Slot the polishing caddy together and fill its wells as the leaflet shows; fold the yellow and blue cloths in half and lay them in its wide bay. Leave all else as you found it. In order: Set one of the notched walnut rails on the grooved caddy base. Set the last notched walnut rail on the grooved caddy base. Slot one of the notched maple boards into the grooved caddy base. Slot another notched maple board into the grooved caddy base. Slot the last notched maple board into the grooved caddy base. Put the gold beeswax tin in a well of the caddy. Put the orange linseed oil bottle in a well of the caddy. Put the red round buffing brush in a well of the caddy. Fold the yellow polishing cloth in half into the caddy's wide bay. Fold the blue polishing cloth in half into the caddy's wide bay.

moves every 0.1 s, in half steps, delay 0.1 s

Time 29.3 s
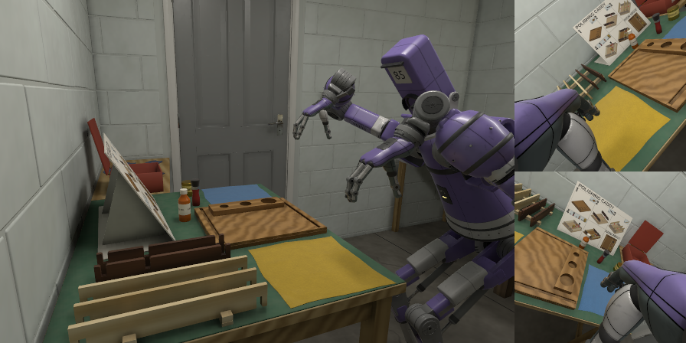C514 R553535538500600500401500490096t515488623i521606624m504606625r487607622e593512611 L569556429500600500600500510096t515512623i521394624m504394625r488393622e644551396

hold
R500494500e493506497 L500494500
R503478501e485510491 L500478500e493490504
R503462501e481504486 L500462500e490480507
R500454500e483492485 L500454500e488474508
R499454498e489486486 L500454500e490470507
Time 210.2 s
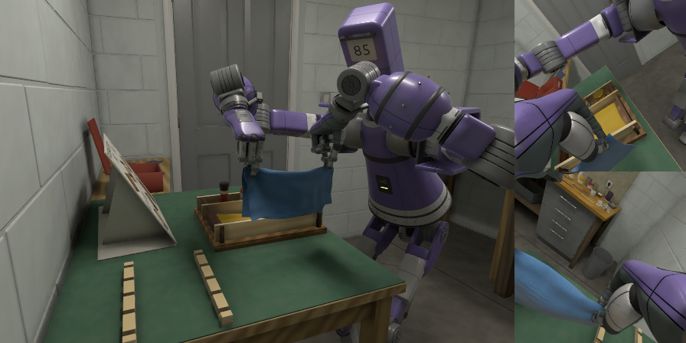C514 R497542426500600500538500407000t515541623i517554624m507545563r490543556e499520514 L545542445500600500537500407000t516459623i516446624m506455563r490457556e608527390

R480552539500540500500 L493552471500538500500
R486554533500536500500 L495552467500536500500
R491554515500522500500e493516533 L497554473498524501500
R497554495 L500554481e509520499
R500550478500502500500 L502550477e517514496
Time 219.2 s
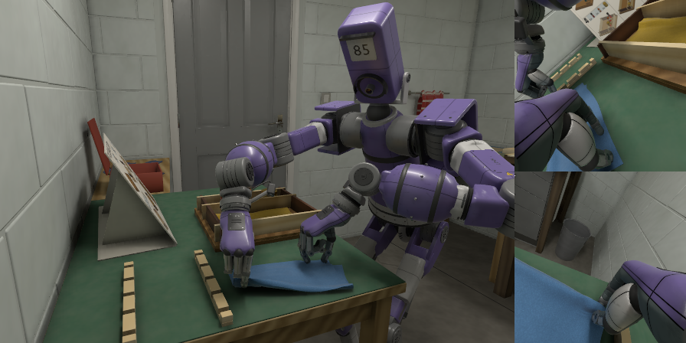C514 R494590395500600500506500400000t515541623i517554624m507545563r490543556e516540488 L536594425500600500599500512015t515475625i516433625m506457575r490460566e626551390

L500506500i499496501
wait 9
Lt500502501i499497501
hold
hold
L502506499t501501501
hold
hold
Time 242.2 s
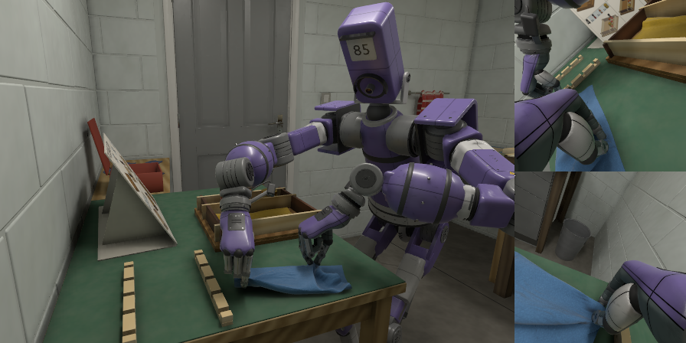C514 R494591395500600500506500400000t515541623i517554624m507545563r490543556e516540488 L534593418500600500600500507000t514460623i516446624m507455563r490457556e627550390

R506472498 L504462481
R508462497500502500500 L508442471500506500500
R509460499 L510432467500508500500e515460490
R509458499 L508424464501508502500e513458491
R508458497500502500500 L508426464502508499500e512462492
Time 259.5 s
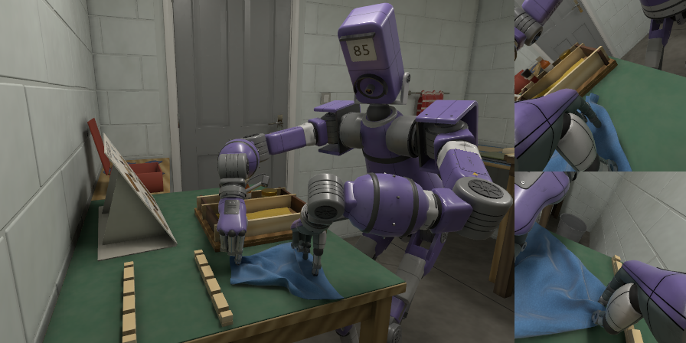C514 R490592419500600499499499400000t515541623i517554624m507545563r490543556e499544517 L532595420499600500515501401036t515488624i515418626m507457574r490460566e605551394

Lt499498500
hold
Li500497500
hold
hold
Lt499499500
L501508502
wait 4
Lt500494500i500504500
Lt500489500i500510500
L500510500t501490499i501509499r500500499
Lt502480497i502520497m500500497r500500497
Lt503471493i504530493
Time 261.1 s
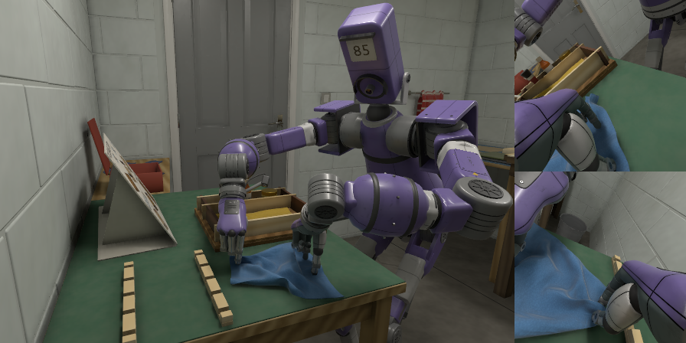C514 R490592419500600499499499400000t515541623i517554624m507545563r490543556e499544517 L532595421499600500515500401030t515484624i515421625m507457574r490460565e605552394

L502508499t502473493i503528493m500500497r500500497
L501506497500500500500t501482495i502522494m500500497r500500497
Lt500494499i500506499m500500497
Lt500499501i500501501m500500497r500500497
Lt500502502i500499502m500500497r500500497
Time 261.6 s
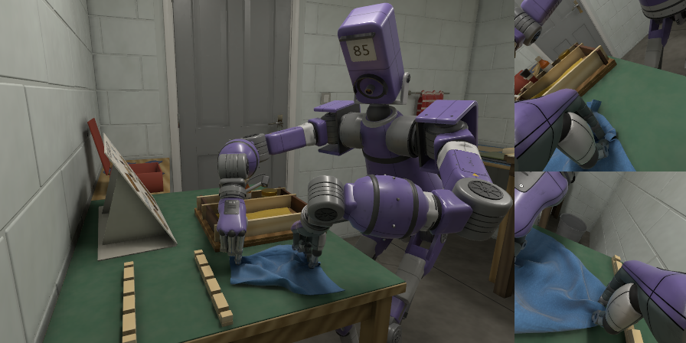C514 R490592419500600499499499400000t515541623i517554624m507545563r490543556e499544517 L532595421499600501515501401000t516461620i517445621m507457568r490460561e605552395

Lt499503502i499498502m500500497
Lt499504502i499496502m500500497r500499498
Lt499503502i499496502m500499498
Lt500497500i500502500m500499501r500498500
Lt501488496i502511496
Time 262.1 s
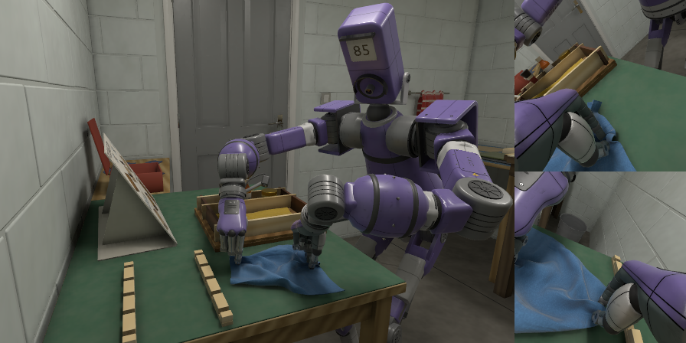C514 R490592419500600499499499400000t515541623i517554624m507545563r490543556e499544517 L532595421499600501515501401000t516462622i517445623m507456565r490459557e605552394

Lt502480491i504519491m499500500
Lt502479491i504519491m500500498r499499499
Li504519491
Lr500499498
Li504520491m500499499
Lt502479491
hold
Li504521490
L499504498t502478490
L500502500
L500500500
L500496500
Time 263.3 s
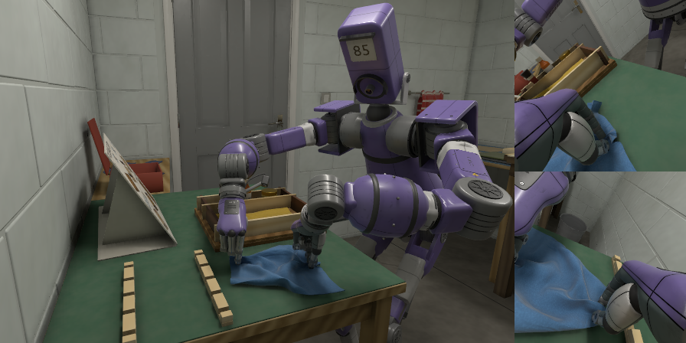C514 R490592419500600499499499400000t515541623i517554624m507545563r490543556e499544517 L532595421499600501515501401000t516460622i517446623m507455563r490457556e605552394

L499494498
L499490498
R500496500 L500486500
R500490500 L500480500
R500480500 L500476500
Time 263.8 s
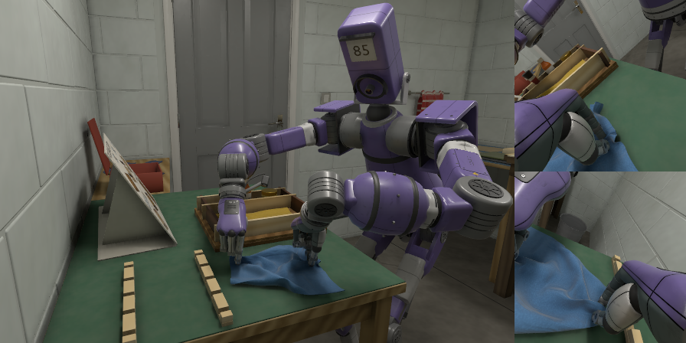C514 R490591419500600499499499400000t515541623i517554624m507545563r490543556e499543517 L532592421499600501515501401000t516460622i517446624m507455563r490457556e605550394

R500474500 L500470500
R500470500 L500468500
R500472500 L500472500
hold
R500498500
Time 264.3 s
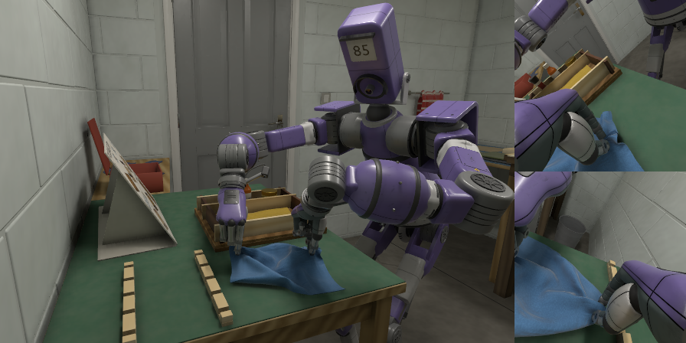C514 R490584419500600499499499400000t515541623i517554624m507545563r490543556e498540517 L532585420499600500515501401000t516460622i517446624m507455563r490457556e604548394

hold
hold
R498480494500492500500 L502480506500494500500
R497458488500484500500 L504458514499490498500
R500442486500482500500 L508442516499488498500e511472491
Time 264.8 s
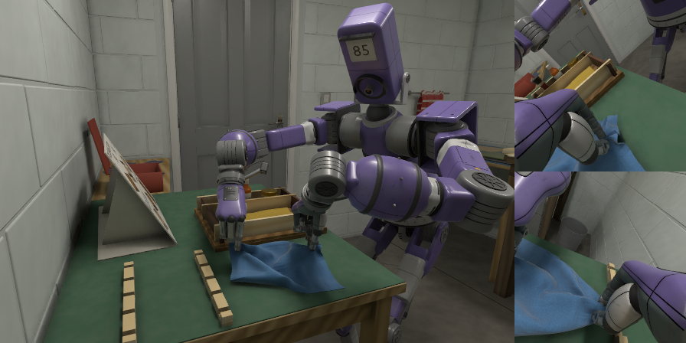C514 R489580418500600499504499400000t515541623i517554624m507545563r490543556e499539515 L532581422500600500519500402000t516460622i517446624m507455563r490457556e605546393

R504434488501482502500 L512432518500486500500e514468489
R511430491501480502500 L517428522502486499500e512468490
R517428496500480500500 L522428526502488499500
R523430499500482500500 L526430529500488500500
R529432500500482500500 L530432531500488500500
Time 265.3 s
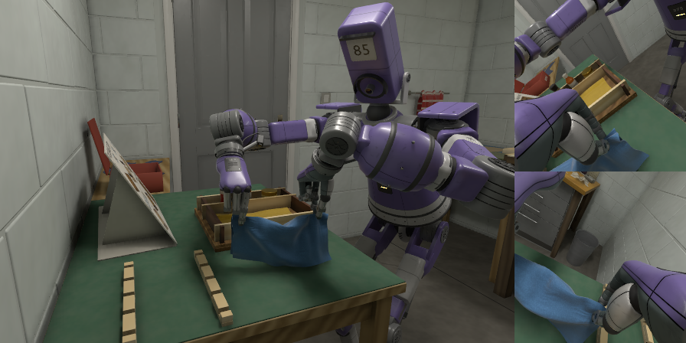C514 R492564416500600500520500402000t515541623i517554624m507545563r490543556e500532510 L537564427500600500529500404000t516460622i517446624m507455563r490457556e608540391

R532434501500480500500 L531432533500488500500
R530436502502482499500e508464490 L531436533502488499500
R523446506502488499500e505466492 L527446523
R516460506e502478503 L523460514500502500500
R508480505 L513478506
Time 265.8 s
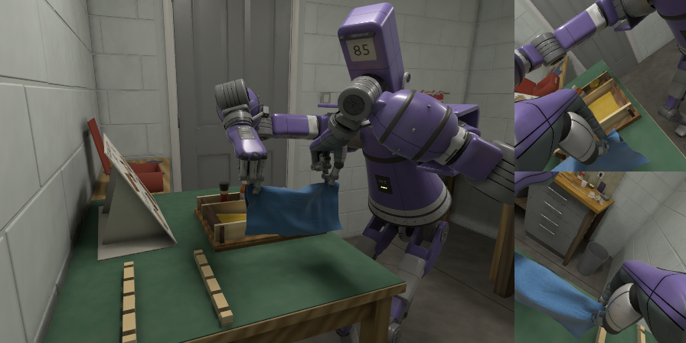C514 R499548417500600500534500406000t515541623i517554624m507545563r490543556e502523507 L544548435500600500538500407000t516460622i517446624m507455563r490457556e612533389

Rt503523489
R498500501
hold
L500500500
hold
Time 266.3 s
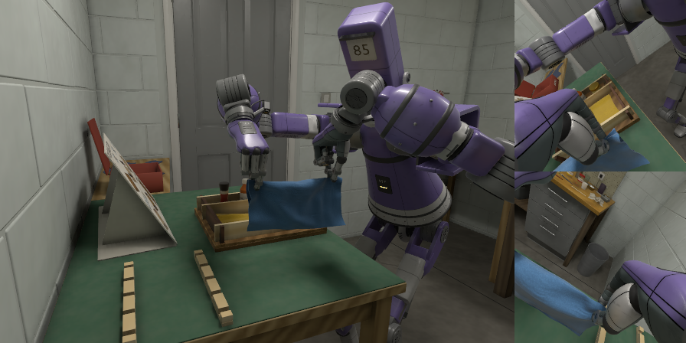C514 R500546418500600500534500406000t515541623i517554624m507545563r490543556e501522508 L545546435500600500536500407000t516460622i517446624m507455563r490457556e612532389

hold
hold
hold
hold
hold
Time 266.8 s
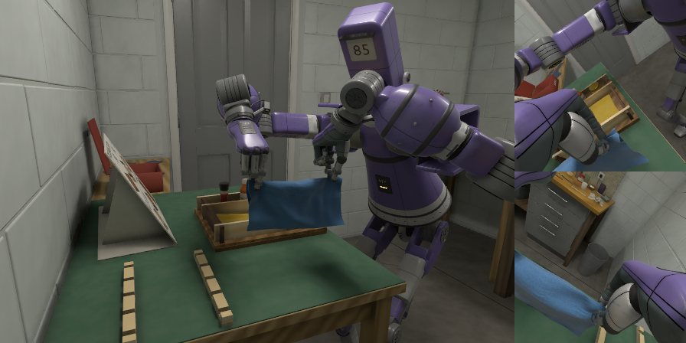C514 R500546417500600500534500406000t515541623i517554624m507545563r490543556e501522508 L545546435500600500536500407000t516460622i517446624m507455563r490457556e612532389

hold
hold
hold
hold
hold
